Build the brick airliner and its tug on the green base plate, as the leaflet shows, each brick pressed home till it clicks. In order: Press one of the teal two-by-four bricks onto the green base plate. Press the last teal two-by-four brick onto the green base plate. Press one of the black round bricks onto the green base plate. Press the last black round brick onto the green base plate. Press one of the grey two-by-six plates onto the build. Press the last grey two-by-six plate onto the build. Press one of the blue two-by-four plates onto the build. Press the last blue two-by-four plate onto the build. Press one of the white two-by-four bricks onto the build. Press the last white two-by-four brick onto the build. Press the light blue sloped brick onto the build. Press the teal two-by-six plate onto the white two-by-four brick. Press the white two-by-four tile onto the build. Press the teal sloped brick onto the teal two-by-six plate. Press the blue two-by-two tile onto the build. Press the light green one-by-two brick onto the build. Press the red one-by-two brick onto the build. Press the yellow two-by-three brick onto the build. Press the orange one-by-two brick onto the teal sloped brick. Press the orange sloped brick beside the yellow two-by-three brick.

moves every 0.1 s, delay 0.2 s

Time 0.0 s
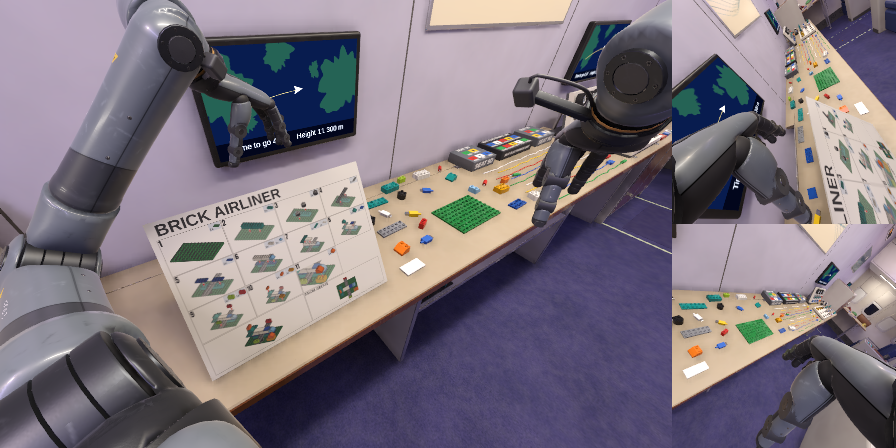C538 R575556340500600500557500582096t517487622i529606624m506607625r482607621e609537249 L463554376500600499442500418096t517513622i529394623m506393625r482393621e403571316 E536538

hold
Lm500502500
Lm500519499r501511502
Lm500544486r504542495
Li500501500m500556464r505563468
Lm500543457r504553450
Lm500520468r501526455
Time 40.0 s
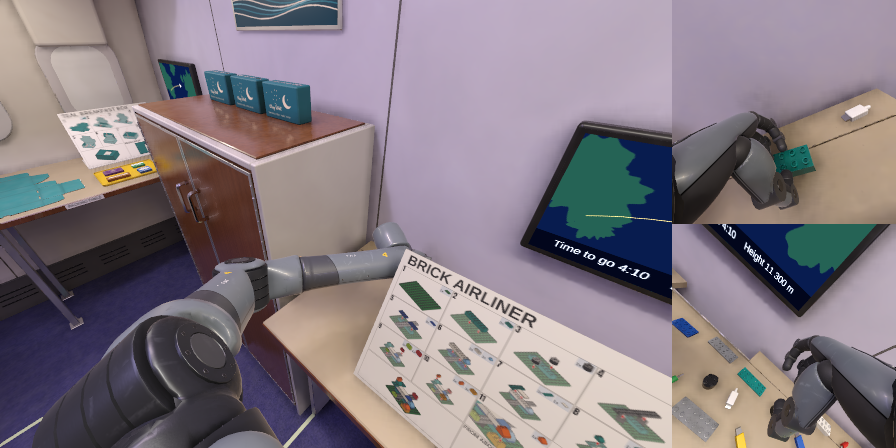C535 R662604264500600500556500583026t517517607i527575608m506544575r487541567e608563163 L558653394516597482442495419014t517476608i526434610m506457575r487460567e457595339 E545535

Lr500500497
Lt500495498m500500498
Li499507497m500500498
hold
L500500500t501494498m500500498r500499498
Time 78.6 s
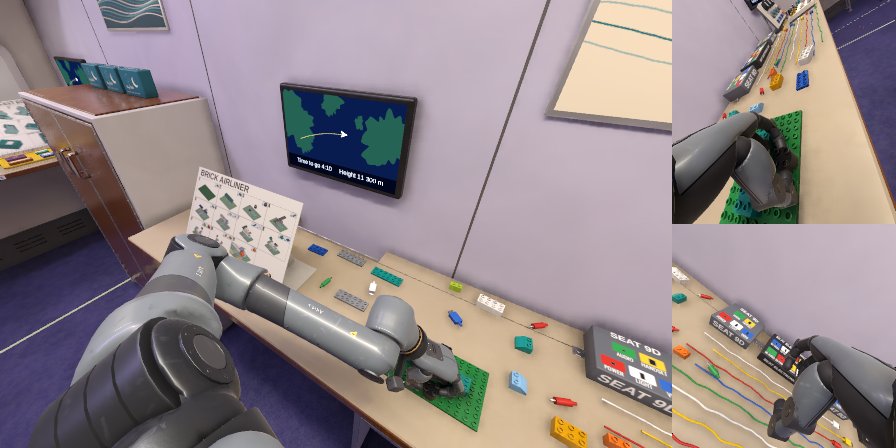C535 R662604264500600500556500583026t517517607i527575608m506544575r487541567e608564163 L548654321499600498400499506014t517476608i526434608m506455564r486458557e439583340 E545535

Lt500503500i500498500
L500497500t500503500i500498500
R499500501 L499488501t501507500i501492500m500501504r500501504
L497480506500498500500t501504500i501493500m500500506r500501505
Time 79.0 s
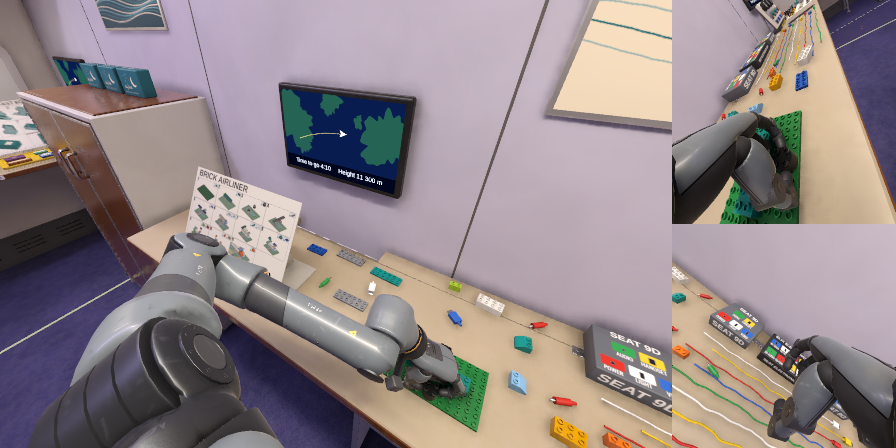C535 R662604264500600500556500583026t517517607i527575608m506544575r487541567e608564163 L547654321498600498400499507018t517478608i526432609m506455564r486458557e438583340 E545535

L488479525500491500500i500495500m500500506r500500506
L479482544500482499500m500500506r500501506
L473488554500475498500m500500505r500501505e472469492
L470494555501471498500m500501504e476475490
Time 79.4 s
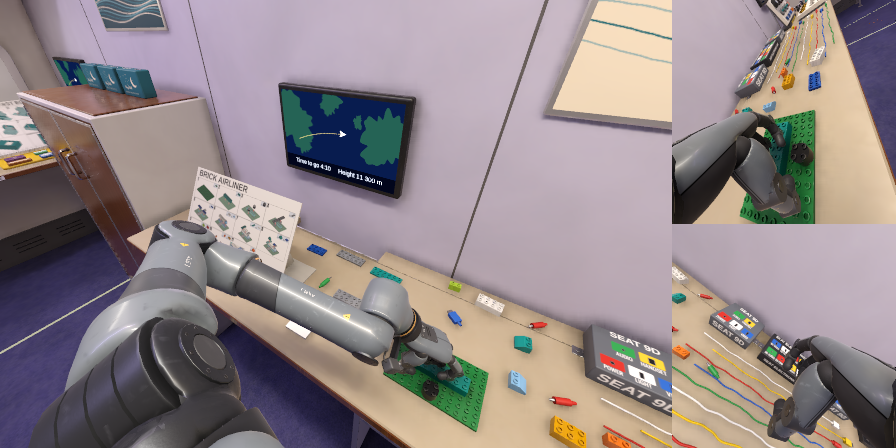C535 R662604264500600500556500583026t517517607i527575608m506544575r487541567e608564163 L544646329499600498400499497026t518483608i527425609m506455569r487458562e435576340 E545535

L469497552501469499500e478484488
R501500499 L469499548501468499500r500500501e480488488
L469499544501468499500m500500501
R500500499 L467499540502468499500
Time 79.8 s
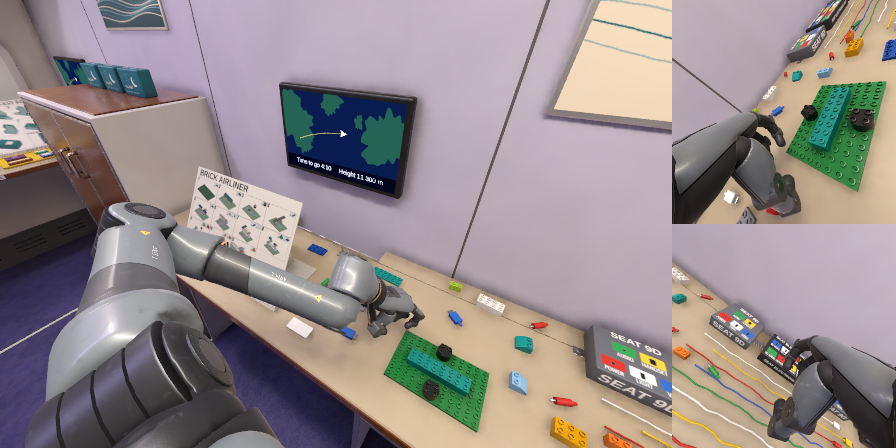C535 R662604264500600500556500583026t517517607i527575608m506544575r487541567e608564163 L531643352502600499411501455026t518483608i527425609m506456574r487460566e424566336 E545535

L463498538502468499500
L461498536502469499500
L463499537502473499500
L467501538501478500500
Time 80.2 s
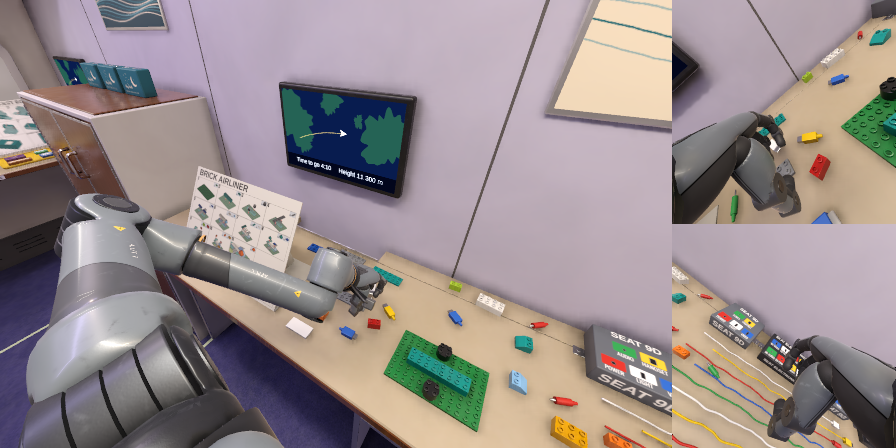C535 R662604264500600500556500583026t517517607i527575608m506544575r487541567e608563163 L515642369503600502442504419026t518483608i527425609m506456575r487460567e418560332 E545535

L477503529500486500500
L487505517500493500500
L494504507
hold
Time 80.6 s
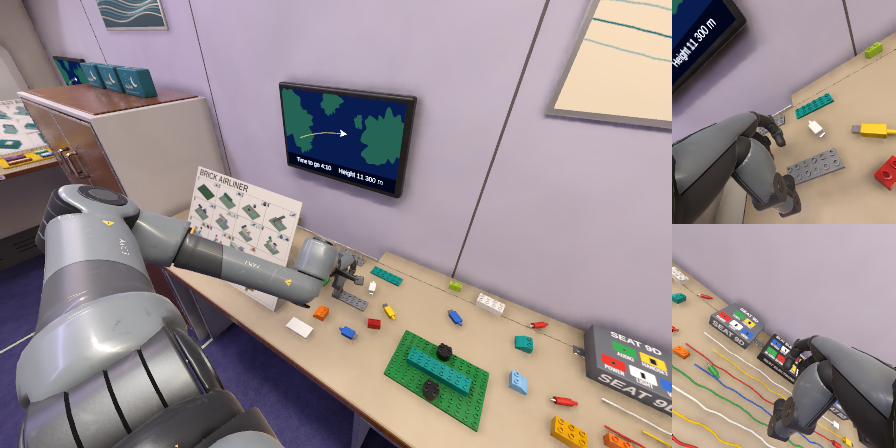C535 R662604264500600500556500583026t517517607i527575608m506544575r487541567e608563163 L503643383503600504467505406026t518483608i527425609m506456575r487460567e416555330 E545535

hold
L501500500
hold
L501502500
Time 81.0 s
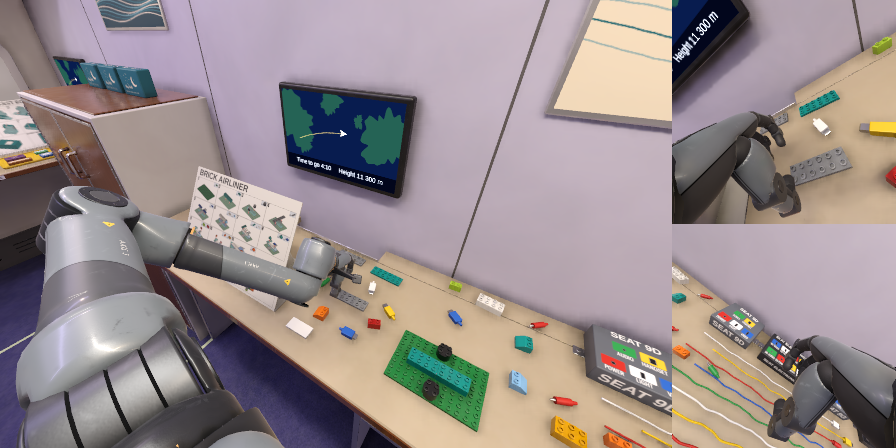C535 R662604264500600500556500583026t517517607i527575608m506544575r487541567e608563163 L502643384503600504468505406026t518483608i527425609m506456575r487460567e416556330 E545535

L504512497
L507523496500501500500
L505525497
L501523499
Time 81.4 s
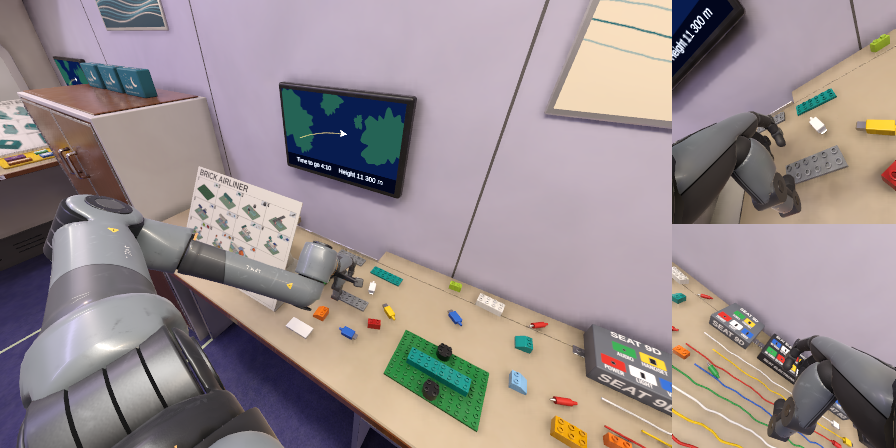C535 R662604264500600500556500583026t517517607i527575608m506544575r487541567e608563163 L503647383503600504467505406026t518483608i527425609m506456575r487460567e416559330 E545535

L500516500
L500510500t500497500i500502500
L500505500t500495500i500505500
L500504500
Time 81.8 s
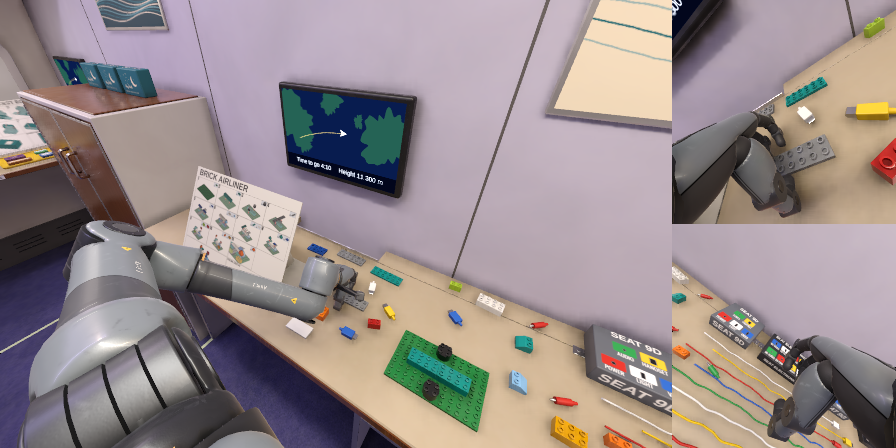C535 R662604264500600500556500583026t517517607i527575608m506544575r487541567e608563163 L504656383503600504467505406026t518483608i527425609m506456575r487460567e417570330 E545535

Lt500496500i500505500
Li499505500
hold
Lt500497501i499505500
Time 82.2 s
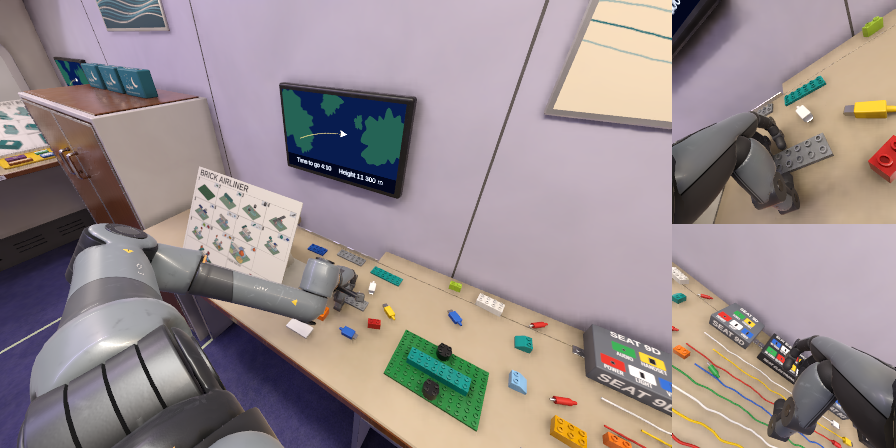C535 R662604264500600500556500583026t517517607i527575608m506544575r487541567e608563163 L504656383503600504466505406020t517480607i526430609m506456575r487460567e417571330 E545535

L499503501t500496501i500505500
Li500502500
Lt500499500
Lt501498499i500503498m500500498r500500498
Lm500500497r500500497
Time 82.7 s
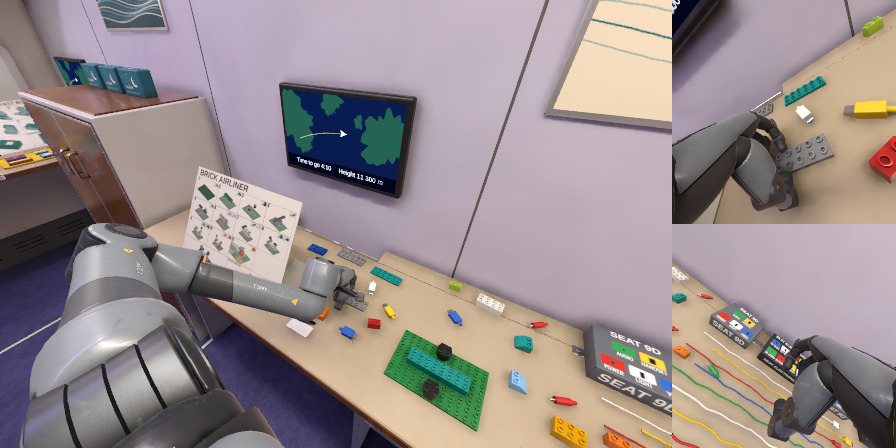C535 R662604264500600500556500583026t517517607i527575608m506544575r487541567e608563163 L504656383503600504466505406015t517477607i526434609m506456575r487460567e417571330 E545535

L499502501t500497500i499505499
L499501501t500496500i499505499m500500497r500500497
L499500501
L499500501t500496499i499507497m500500497r500500497
L500499500
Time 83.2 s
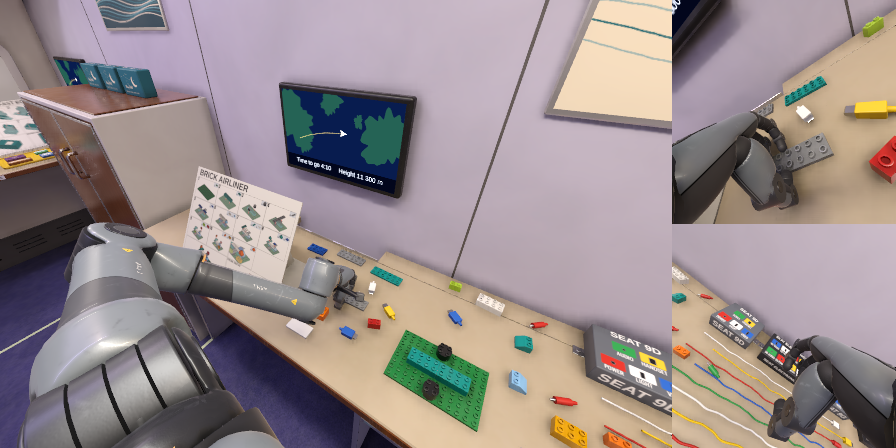C535 R662604264500600500556500583026t517517607i527575608m506544575r487541567e608563163 L504656383503600504466505406014t517476608i526434609m506456571r487459563e417571330 E545535

L500498500t501495498m500500497r500500497
L500498500
L500496500m500500497r500499497
L501487499e500486502
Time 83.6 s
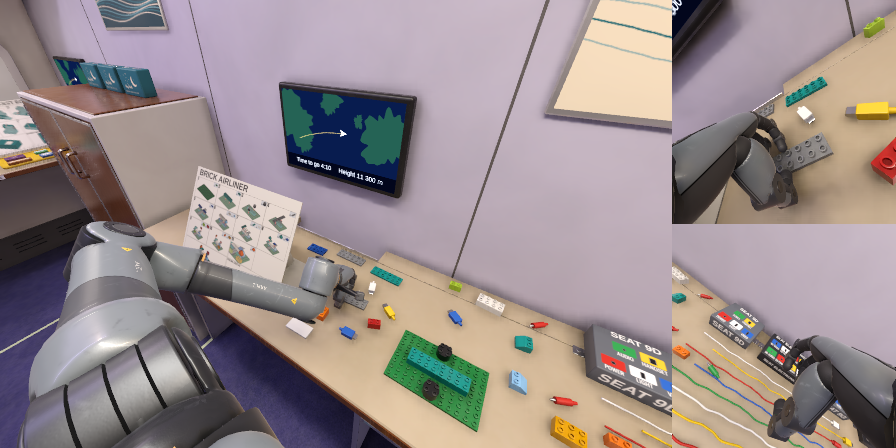C535 R662604264500600500556500583026t517517607i527575608m506544575r487541567e608563163 L504655383503600504467505406014t517476608i526434610m506456568r487459560e417570330 E545535

L503479494500502500500m500500497r500499498e499478502
L515478480500512500500e500478502
L526481465500523500500
L530487460499529500500m500499499r500499499
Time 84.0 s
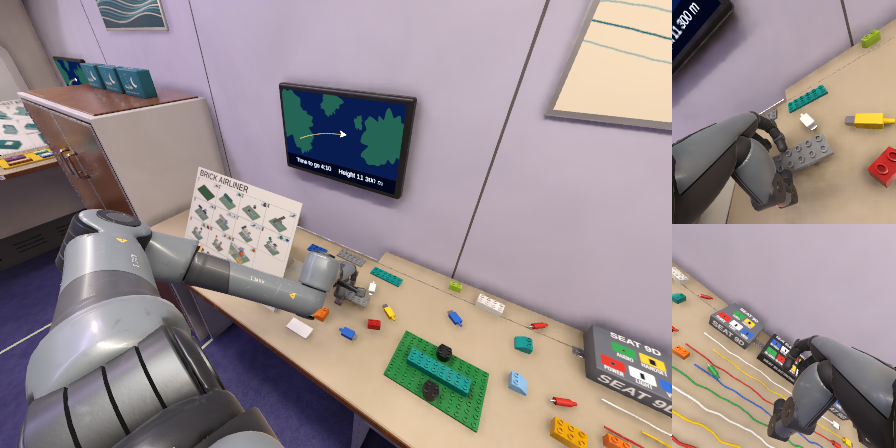C535 R662605264500600500556500583026t517517607i527575608m506544575r487541567e608564163 L505650381503600504463505407014t517476608i526434610m506456565r487458557e417565330 E545535

L529494461498532500500
L527497464498533500500
L525497467498533500500
L525497468498533500500
